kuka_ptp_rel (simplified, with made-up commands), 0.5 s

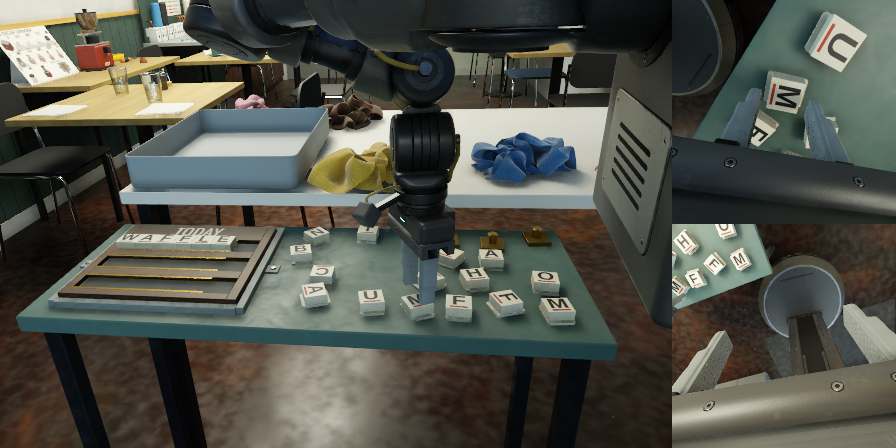R joints 122 -6 -85 118 -75 28 -141, 315 42 330, 0 0 -100, 0 -100 0, 110. L joints 86 54 -117 133 -68 -22 106, 337 333 45, 0 0 -100, 86 51 0, 44. Torso joints 693. Base. Camera -294 274 437, 87 24 -42, 25 -97 -5

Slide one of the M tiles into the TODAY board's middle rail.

L: PTP_REL {A1 -3.36, A2 -0.29, A3 -0.08, A4 -3.01, A5 2.25, A6 -2.11, A7 -3.15}
